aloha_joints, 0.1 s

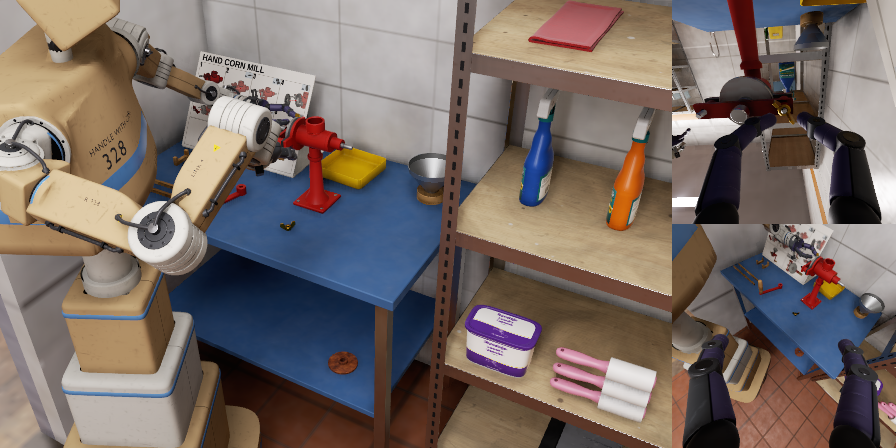R joints 78 26 -48 98 -84 21 148, 355 -29 415, -18 76 -63, 96 28 7, 126, tips 0 -74 146, 0 74 147. L joints -20 56 0 47 -2 76 -41, 333 586 201, 89 -46 -1, 46 89 2, 23, tips 0 23 146, 0 -16 146. Torso joints 622. Base. Camera 601 -1208 1104, -7 82 -57, 100 6 -2
[-0.342, 0.985, -0.003, 0.823, -0.028, 1.319, -0.724, 0.18, 0.000, 0.023, 0.146, 0.000, -0.016, 0.146, 1.365, 0.454, -0.834, 1.706, -1.463, 0.370, 2.575, 1.00, 0.000, -0.074, 0.146, 0.000, 0.074, 0.147, 0.622, 0.000, 0.000, 0.000]

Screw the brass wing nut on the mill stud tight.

[-0.344, 0.985, -0.001, 0.825, -0.028, 1.317, -0.723, 0.17, 0.000, 0.019, 0.146, 0.000, -0.019, 0.147, 1.365, 0.454, -0.834, 1.706, -1.463, 0.370, 2.575, 1.00, 0.000, -0.074, 0.146, 0.000, 0.074, 0.147, 0.622, 0.000, 0.000, 0.000]
